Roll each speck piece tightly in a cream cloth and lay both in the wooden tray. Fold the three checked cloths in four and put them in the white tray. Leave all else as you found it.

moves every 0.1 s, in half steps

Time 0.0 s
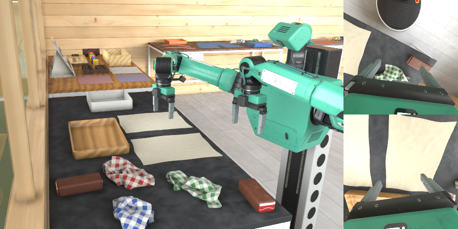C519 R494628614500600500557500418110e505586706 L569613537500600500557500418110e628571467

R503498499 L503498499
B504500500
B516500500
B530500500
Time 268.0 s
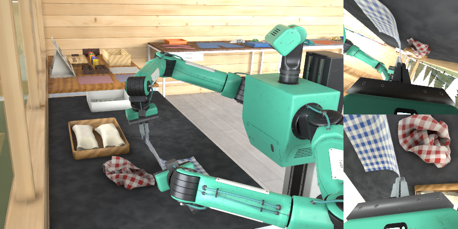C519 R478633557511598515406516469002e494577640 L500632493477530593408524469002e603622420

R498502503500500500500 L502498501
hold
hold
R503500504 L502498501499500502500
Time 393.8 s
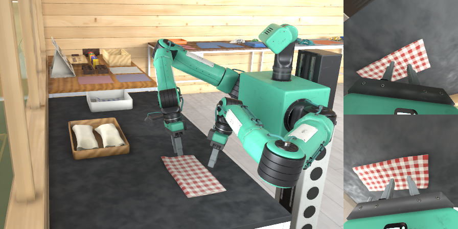C519 R510647554520597488473518595038e495565651 L540648535476597496474489404036e573599446

R496508466513496498500 L493506528509464500500
R498512467513496498500 L493508528507464499500
R498514467512496500500 L491510529506464501500
R498514467512496500500 L491510529506464501500
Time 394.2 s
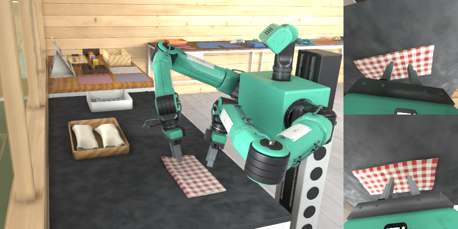C519 R509650546521598497470509595039e494567638 L538650540477597494500494400039e565601451

R500516468513496498500 L492512527506464501500
R501520469511494497500 L493512528506464501500
R502520471510496499500e505514446 L494512527505466503500
R502516476509496500500 L494512524505470503500
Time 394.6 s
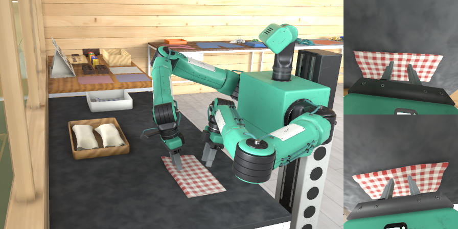C519 R509654540523597506468502595039e495570626 L536653545477597492525498403039e558603457

R503512483 L496508516503478502500
R503508490502498501500 L499504511502486501500
R502502497502500501500
L500500504
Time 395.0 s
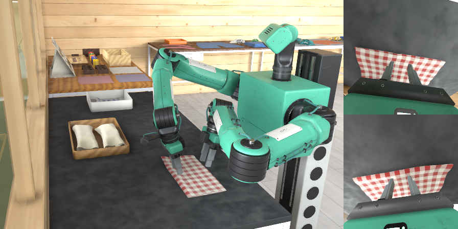C519 R509655538523597509466500594039e496571621 L535654547477597492534500406039e556604460

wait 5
R501498503
hold
hold
R501498503
hold
hold
R502500501
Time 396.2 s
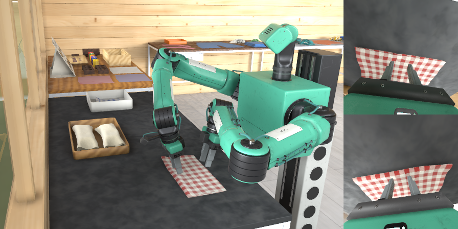C519 R509655538523597508466500594039e496571621 L535654547477597492533500406039e556605460

R500504500
R500512500499500497500
R500518500
R500520500
